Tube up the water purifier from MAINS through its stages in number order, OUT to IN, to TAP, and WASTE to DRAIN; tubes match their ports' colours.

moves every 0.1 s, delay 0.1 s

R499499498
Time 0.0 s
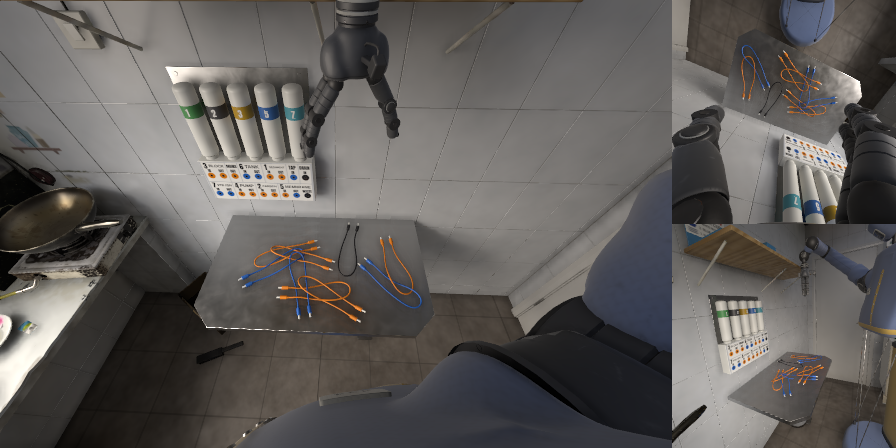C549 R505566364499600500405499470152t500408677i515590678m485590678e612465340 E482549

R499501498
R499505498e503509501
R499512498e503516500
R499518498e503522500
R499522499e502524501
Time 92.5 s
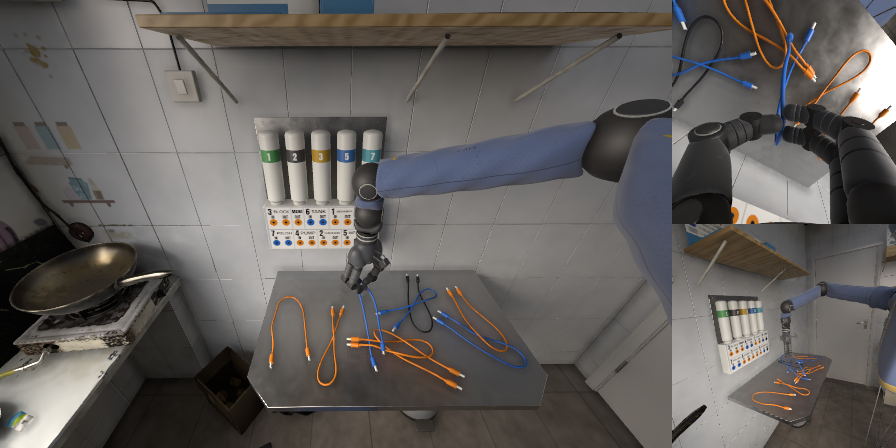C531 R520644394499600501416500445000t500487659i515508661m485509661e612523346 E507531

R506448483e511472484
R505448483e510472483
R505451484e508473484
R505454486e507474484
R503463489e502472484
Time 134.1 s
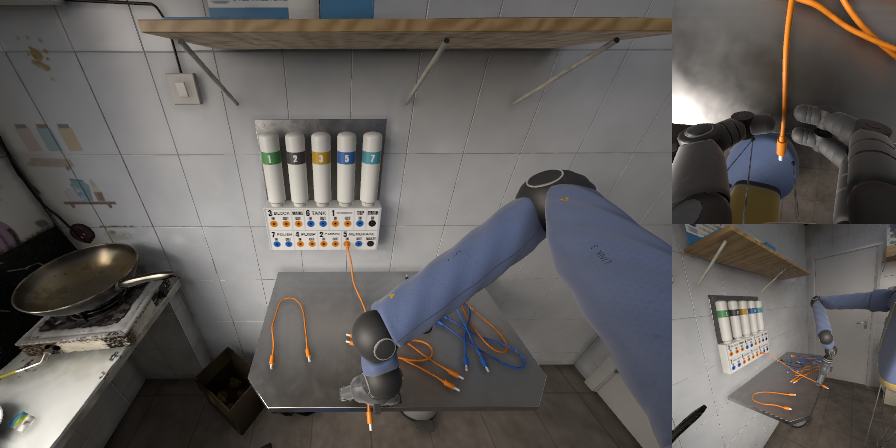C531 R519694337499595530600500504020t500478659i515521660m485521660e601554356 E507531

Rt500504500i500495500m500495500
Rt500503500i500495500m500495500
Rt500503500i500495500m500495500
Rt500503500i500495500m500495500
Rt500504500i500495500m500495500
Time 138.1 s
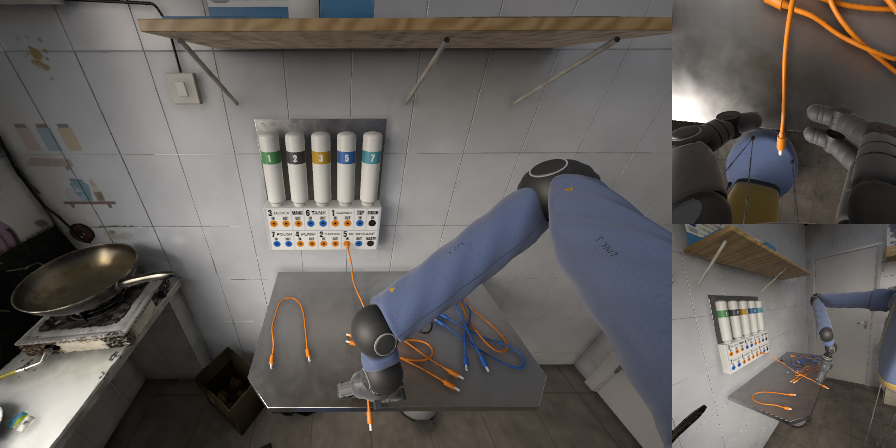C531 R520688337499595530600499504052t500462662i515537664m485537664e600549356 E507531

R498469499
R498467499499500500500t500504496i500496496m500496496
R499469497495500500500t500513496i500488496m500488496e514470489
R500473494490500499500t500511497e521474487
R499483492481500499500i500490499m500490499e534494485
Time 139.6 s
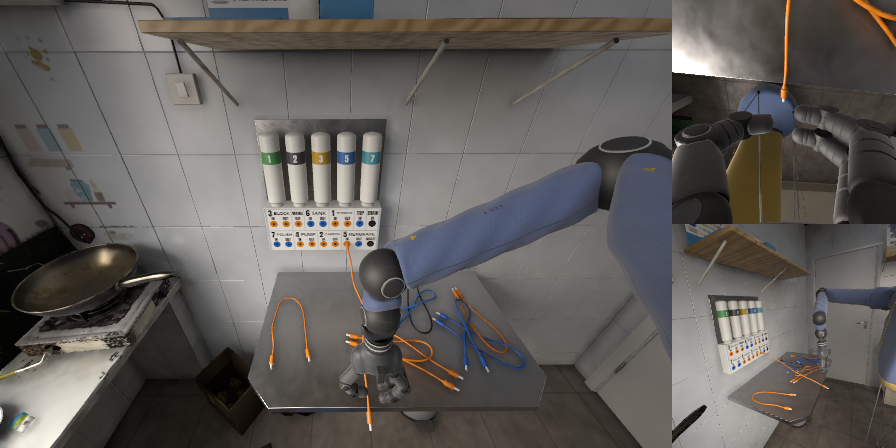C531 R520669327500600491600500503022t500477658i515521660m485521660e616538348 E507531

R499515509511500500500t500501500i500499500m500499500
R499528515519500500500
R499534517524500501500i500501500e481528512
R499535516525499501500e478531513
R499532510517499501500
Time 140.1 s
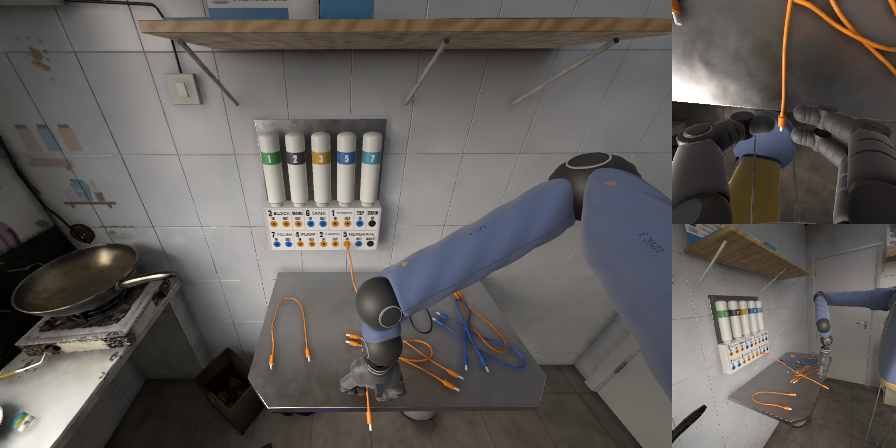C531 R520681334500598519600500503020t500478658i515520660m485520660e610545352 E507531

R498527505508500501500
R499519502
R500513499
R499506499
hold
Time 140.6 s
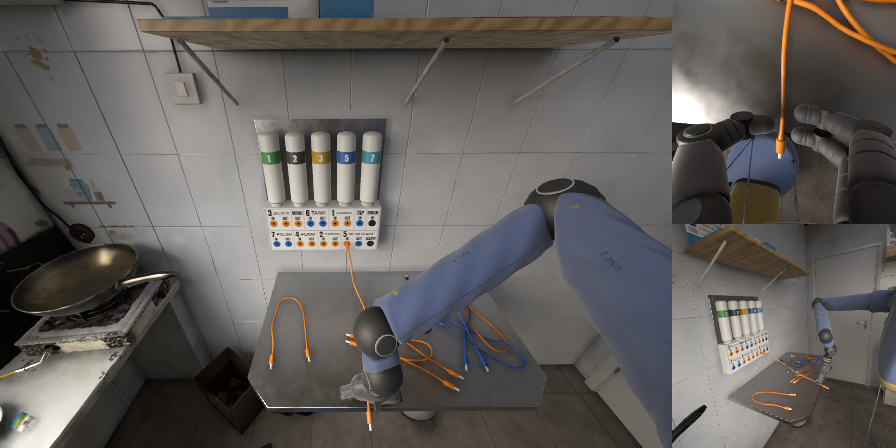C531 R520692337499596529600500504020t500478658i515521660m485520660e606558355 E507531

hold
R499499499
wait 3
R499500499
R499502500
hold
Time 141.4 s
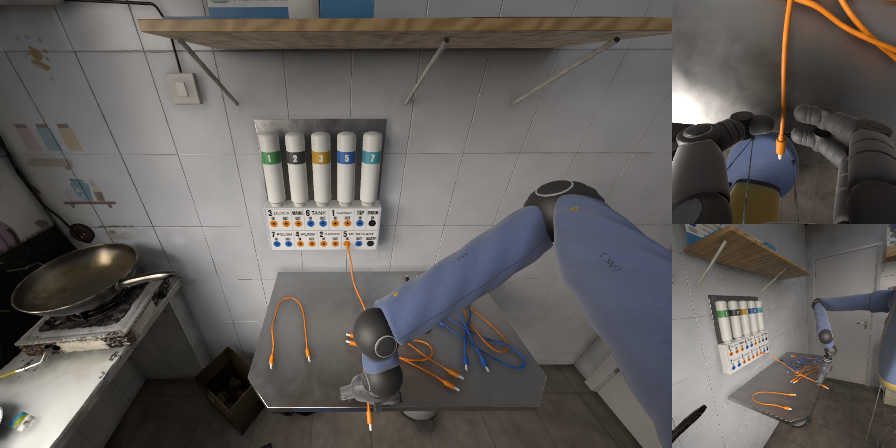C531 R520693337499596529600500504020t500478658i515521660m485520660e606559355 E507531

hold
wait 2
Rt500504500i500496500m500496500
Rt500505500i500495500m500495500
Rm500495500
Rt500504500i500495500m500495500
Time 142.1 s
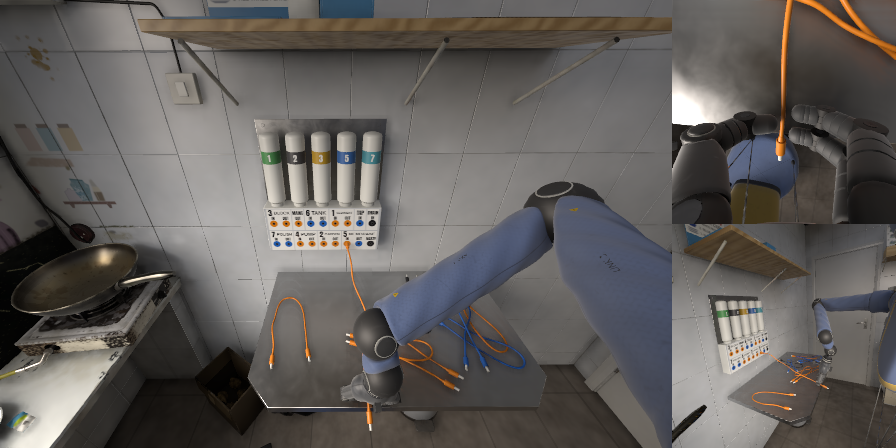C531 R520693337499596529600500504013t500481658i515517660m485516660e606559355 E507531

Ri500495500m500495500
Rt500503500i500495500m500495500
Rt500504500i500495500m500495500
Rt500504500i500495500m500495500
Rt500504500i500496500
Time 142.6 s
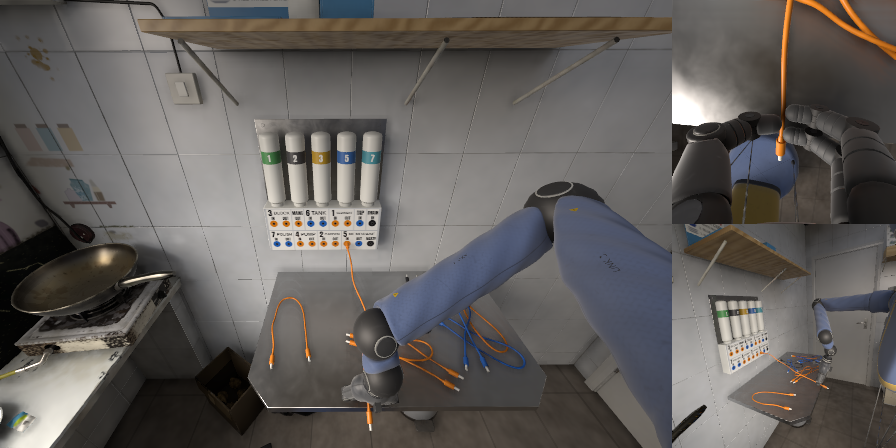C531 R520693337499596529600500504001t500487659i515510660m485509660e606559355 E507531

Rt500504500i500497500
R498498499t500500499i500499500
R499494499t500502499i500498499m500498499
R499489499t500503498i500497498m500497498
R499483499i500497499
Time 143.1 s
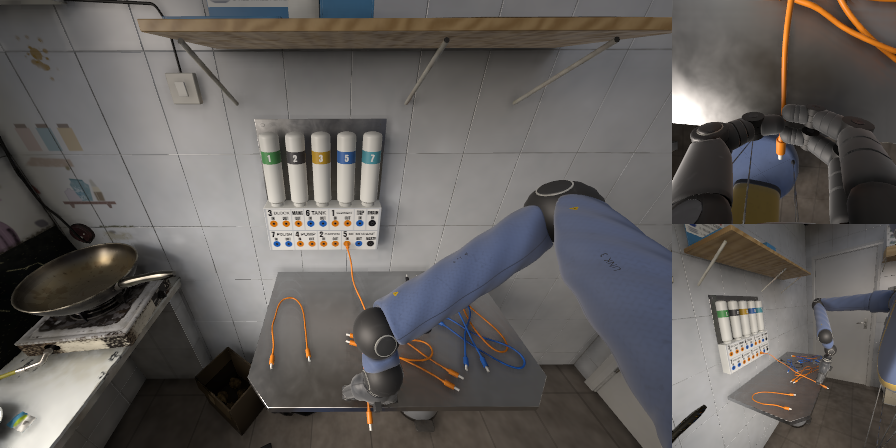C531 R520692337499596530600500504000t500490658i515506659m485506660e606559355 E507531

R499478499t500502499m500498499
R499476499t500499500i500500501m500500501e501477498
R499477499m500500501
R499486499m500499500
Rt500501499i500499499m500499499
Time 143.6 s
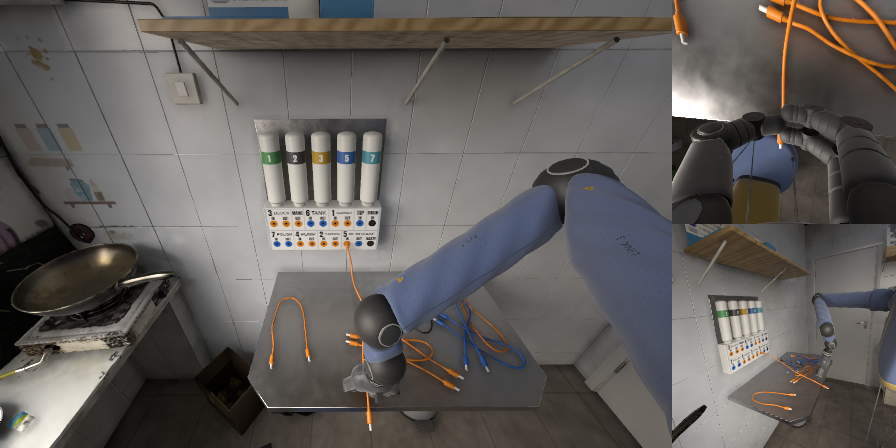C531 R520681337499595530600500504000t500490658i515506660m485505660e606548354 E507531

Rt500503499i500498499m500498499
R499499499
Rt500501500i500500499m500500499
R498500499i500501500m500501500
R499502499501500499500
R499505499i500499500
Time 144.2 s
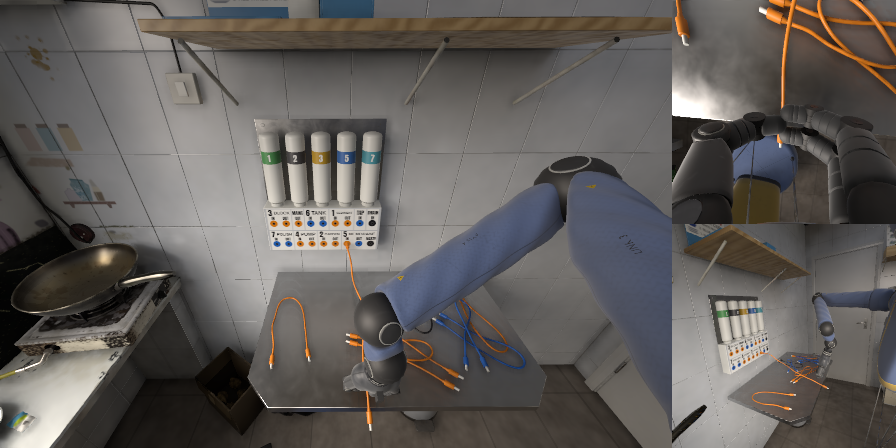C531 R520681337499596529600500504000t500491657i515506659m485505659e606547354 E507531

R499507499i500499500m500499500
R499510499
R499513499
R498516499
R499517499m500500499
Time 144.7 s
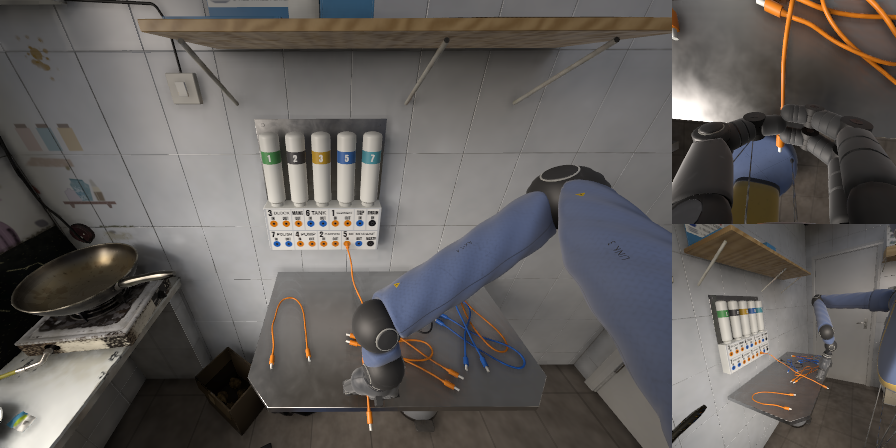C531 R520686337499595530600499504000t500491658i515506659m485505660e605552355 E507531

R499511499t500493502i500507502m500507502
R499503499t500480504i500521504m500521504
Rt500473504i500528504m500528504
Rt500478502i500524502m500524502
Rt500488501
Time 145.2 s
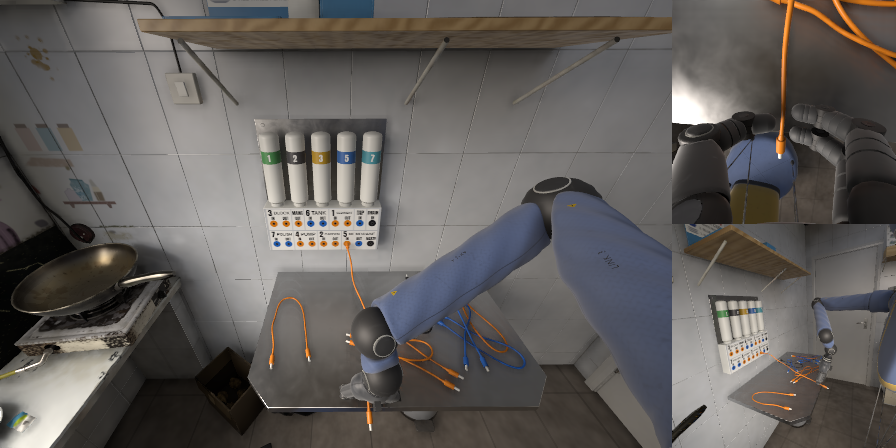C531 R520691337500595530600499504027t500474661i515523663m485523663e605557355 E507531

hold
hold
R499498499
R499493499
R499487499
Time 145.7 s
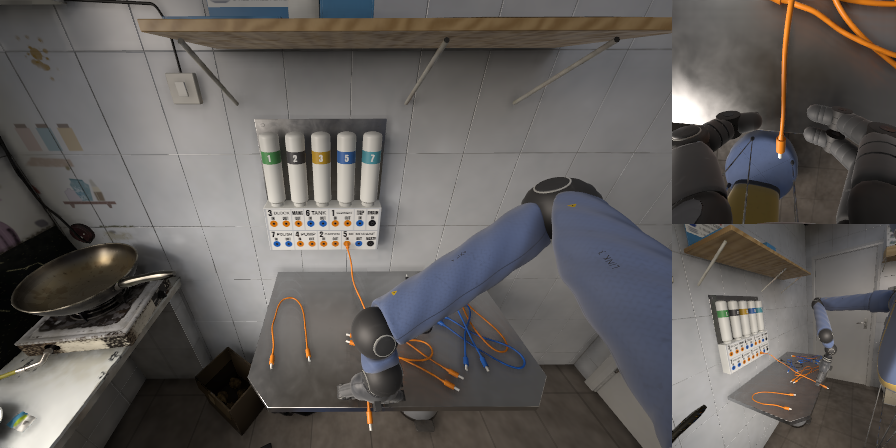C531 R520691337499595530600499504053t500462662i515537664m485537664e605557355 E507531

R499480499e505480497
R499474500
R499469499
R499467498499500500500t500504497i500496497m500496497
R499469497495500499500t500513496i500488496m500488496
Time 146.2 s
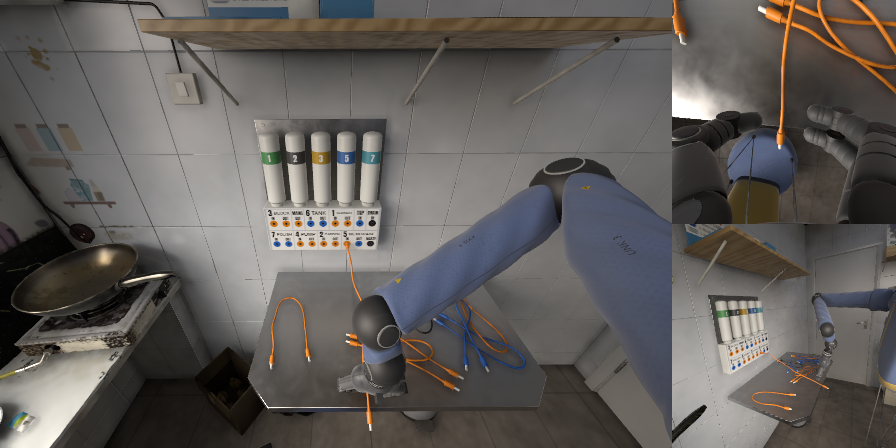C531 R520680337499595530600500504053t500462662i515537664m485537664e605547354 E507531

R499473494489500499500i500488497m500488497
R499483492480501499500t500507499i500490499m500490499
R499491490472502499500t500502500e529496486
R499495485476501499500t500502500i500499500m500499500
R498497479486500500500t500503499i500500499m500500499
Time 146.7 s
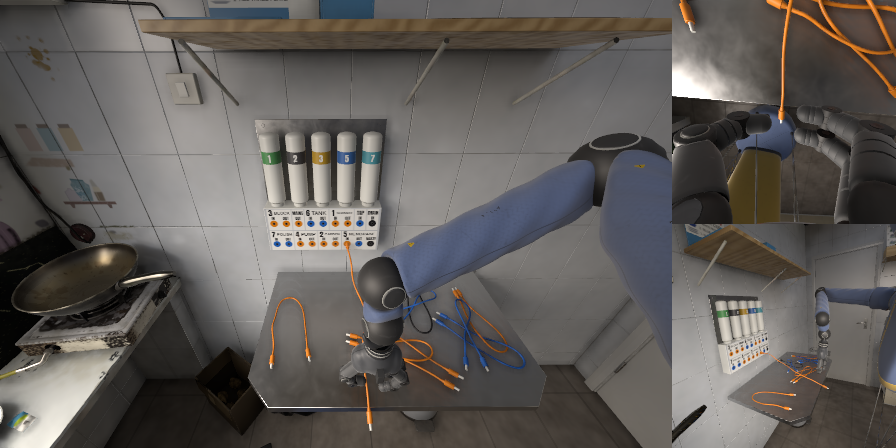C531 R520669333501600504600499502027t500474659i515524660m485523660e614537349 E507531

R498499482494500500500t500500499i500498500m500498500
R499499491t500499500i500499500m500499500
Rt500501500i500498500m500498500
Rt500500501i500500501m500500501
R499499500t500502500i500499500m500499500
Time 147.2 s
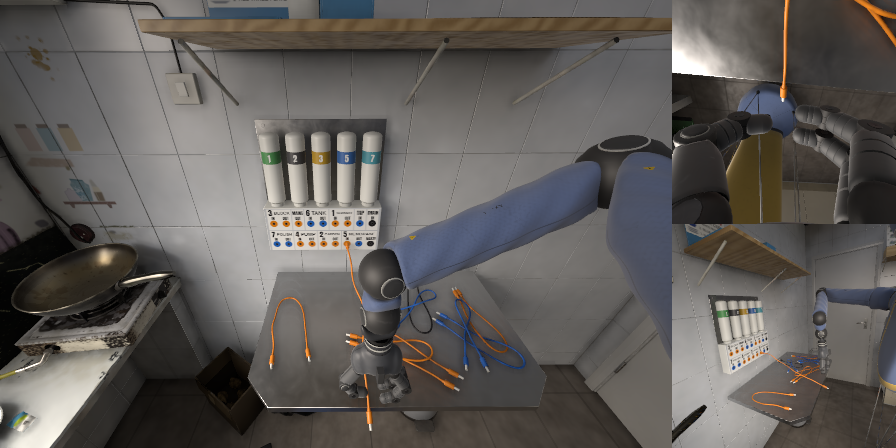C531 R520669327501600491600499503024t500475658i515522660m485522660e615538349 E507531

Ri500499500m500499500
R499504502504500500500
R499516510513500501500t500501500i500499500
R499528516520499501500m500499500
R499534517525499501500t500503499i500497499m500497499e479528513
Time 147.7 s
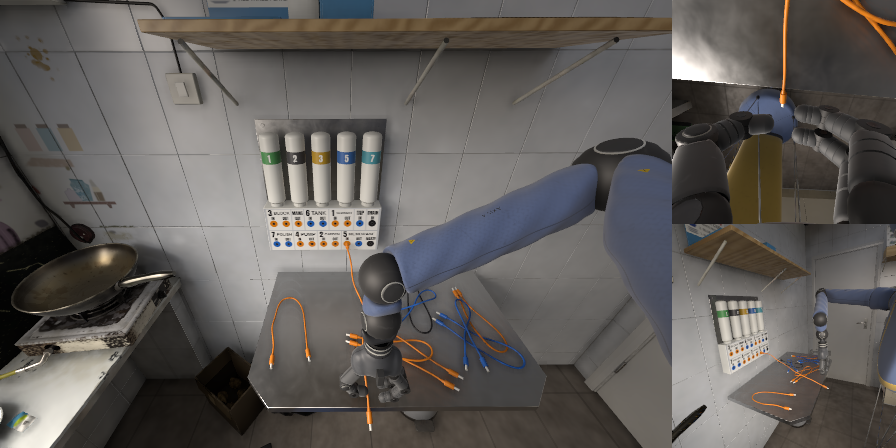C531 R520672329500600499600500502022t500477658i515521660m485521660e614540349 E507531

R498534516526499501500t500501500i500499500m500499500e473531515
R497530510517500501500
R498525504507500501500i500501500m500501500
R500519501
R500513499
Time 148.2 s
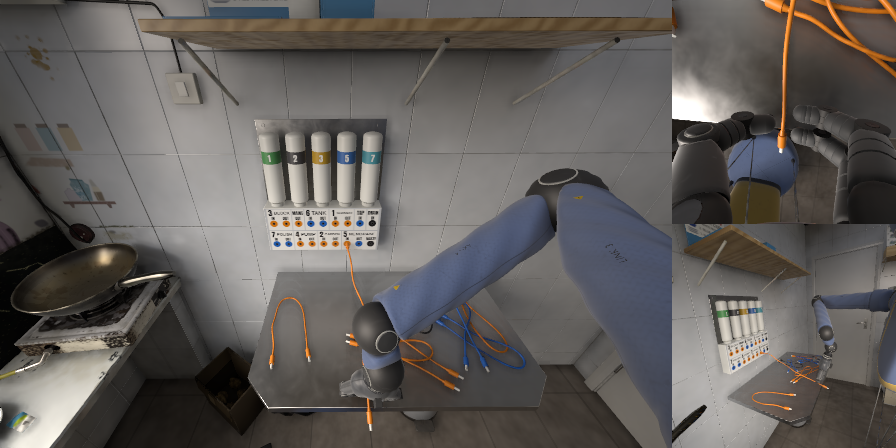C531 R520689337499595530600500503019t500478658i515520660m485520660e605555355 E507531

R499506499
R498501499
hold
hold
hold
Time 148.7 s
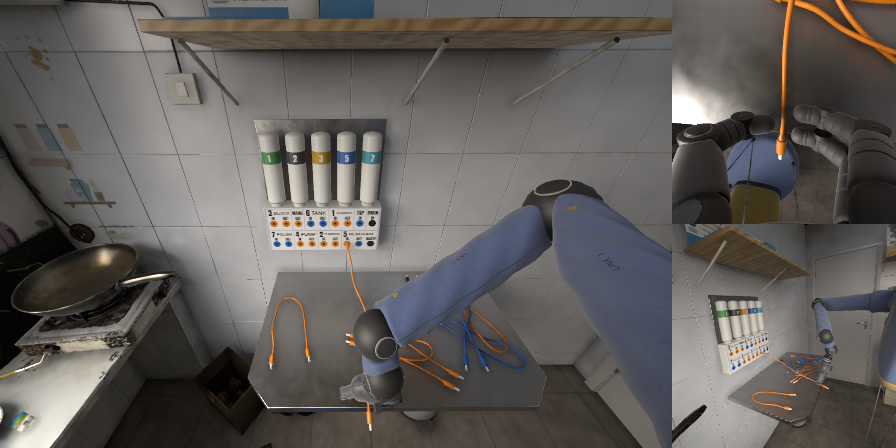C531 R520692337498595531600500504020t500478658i515520660m485520660e605558355 E507531

R499501500
R499503500
R499502500
hold
hold
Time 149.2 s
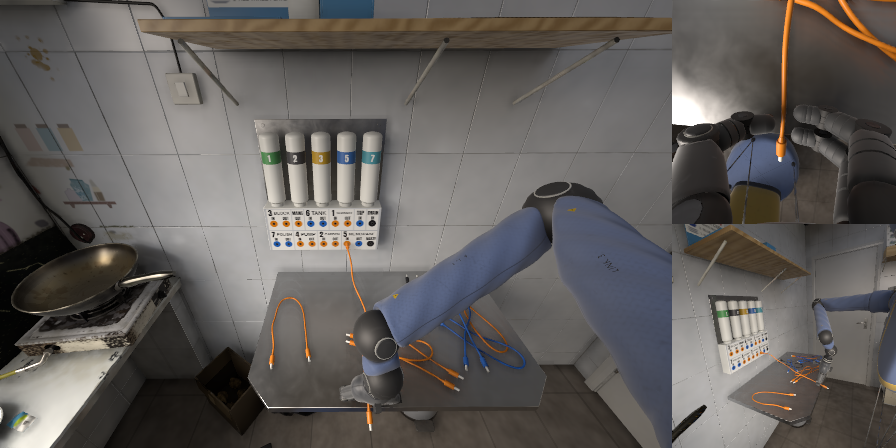C531 R520693337498595531600500504020t500478658i515520660m485520660e606560355 E507531

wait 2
Rt500504500i500496500m500496500
Rt500505500i500495500m500495500
Rt500505500
Rt500504500i500495500m500495500
Rt500503500i500495500m500495500
Rt500503500i500495500m500495500
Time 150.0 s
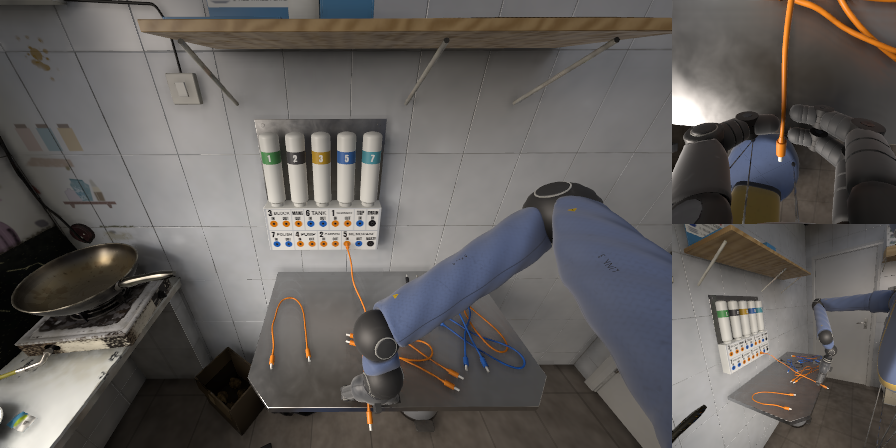C531 R520693337498595531600500504009t500484658i515515660m485515660e606560355 E507531

Rt500503500i500495500m500495500
Rt500504500i500495500m500495500
R499498499t500504500i500496500m500496500
R499494499t500504500
R499489499t500501499
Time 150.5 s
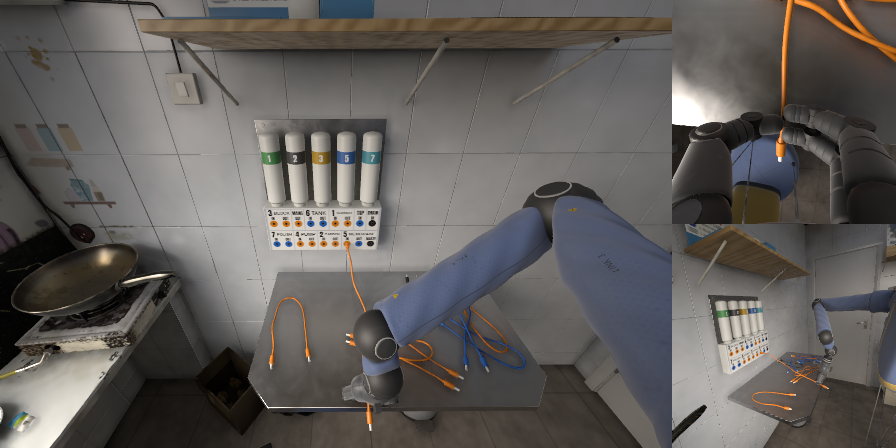C531 R520693337498595531600500504000t500489659i515508660m485508660e606559355 E507531

R499483499t500502498i500497499m500497499
R499478499t500502498
R499476499e501476498
R499478499t500502499i500498499m500498499e500478498
R499485499t500501500i500499500m500499500e501488498
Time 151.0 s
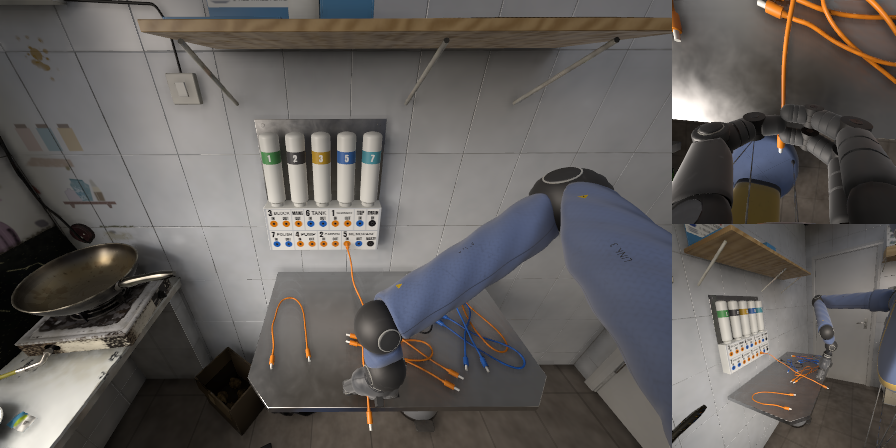C531 R520684337498595531600501504000t500491657i515505659m485505659e605551355 E507531

Ri500500501m500500501
Ri500501500m500501500
Ri500500499m500500499
Ri500500499m500500499
Rt500502499i500499499m500499499
R498500499t500501500i500499500m500499500
R499501499500499500500
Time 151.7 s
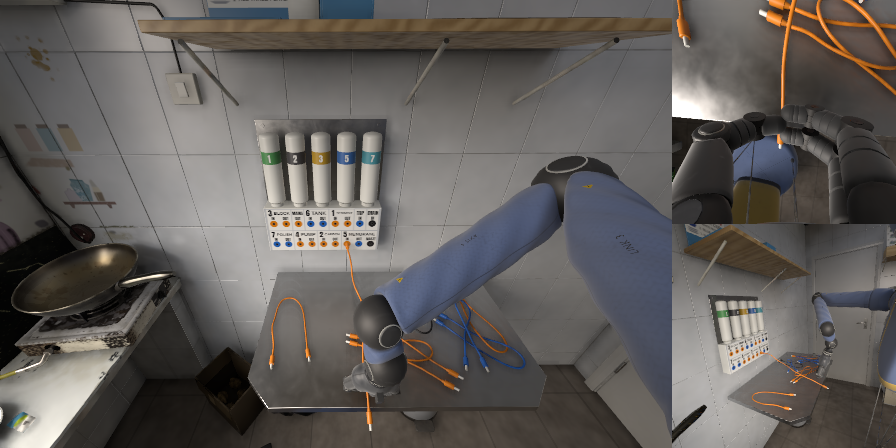C531 R520681337499595531600500504000t500491658i515506659m485506659e605547354 E507531

R499504499
R499507499
R499510500
R499512500
R499516499
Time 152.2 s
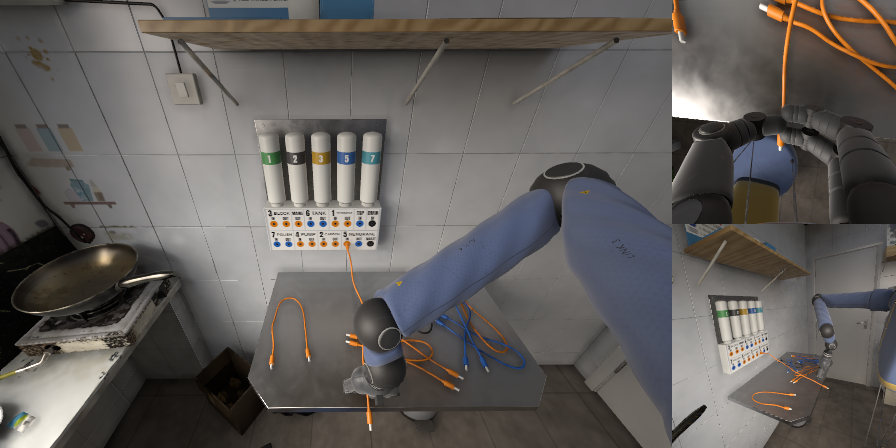C531 R520684337498595531600500504000t500491658i515506660m485506660e605551355 E507531

R499518498t500500499
R499513499t500495501i500505501m500505501
R499504499t500483503i500518503m500518503
R499500499t500474505i500524504m500524504
Rt500477503i500525503m500525503
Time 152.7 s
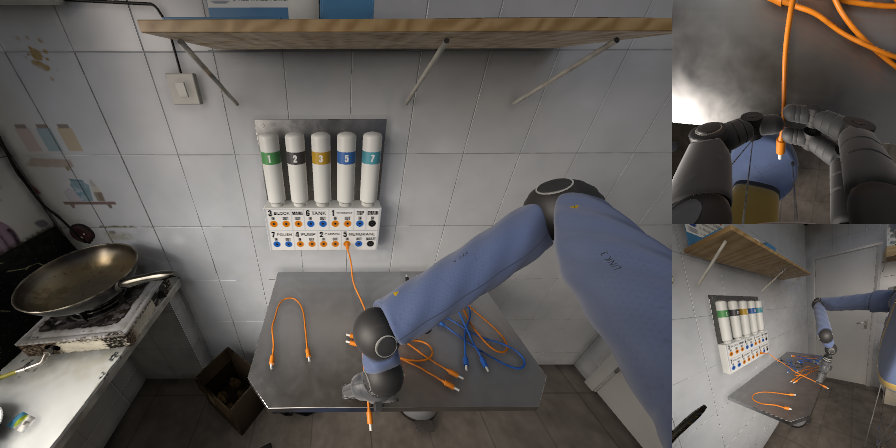C531 R520692337498595531600500504004t500485659i515512661m485512661e606558355 E507531

Rt500486501
hold
hold
hold
R499494499
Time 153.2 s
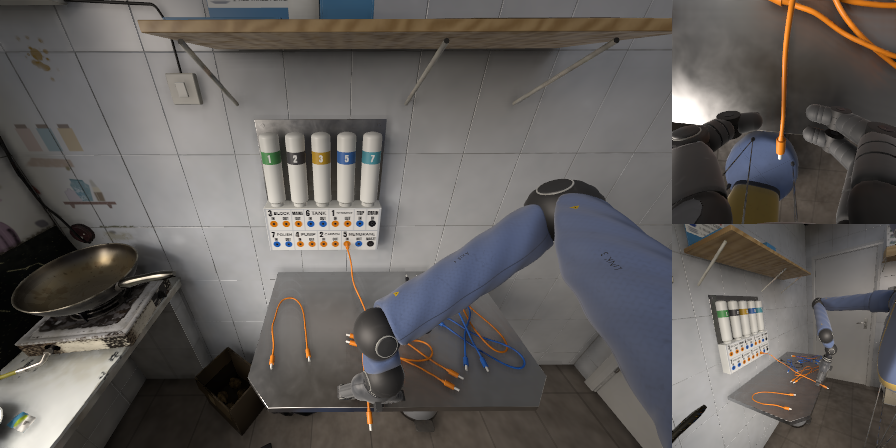C531 R520692337498595531600500504051t500462662i515536664m485536664e606558355 E507531

R499488499
R499481499
R499476499e498476499
R499470499500500499500e498470498
R499467498t500502498i500498496m500498496e504470495
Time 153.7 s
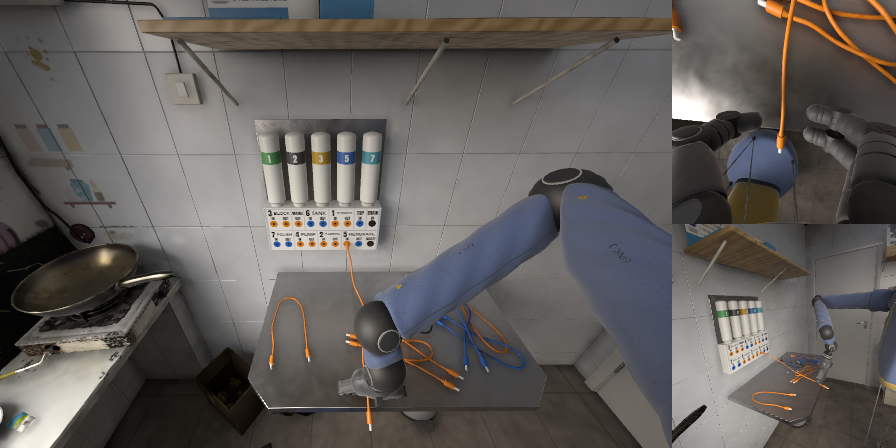C531 R520685337498595531600500504052t500462662i515536664m485536664e605551355 E507531

R499467497496500499500t500512496i500490496m500490496e511471492
R499471495491501499500t500512497i500489497m500489497e518474489
R499481493482501499500i500489499m500489499e529484485
R499491490473501499500i500495500m500495500
R499494487474500499500t500505500i500495500m500495500
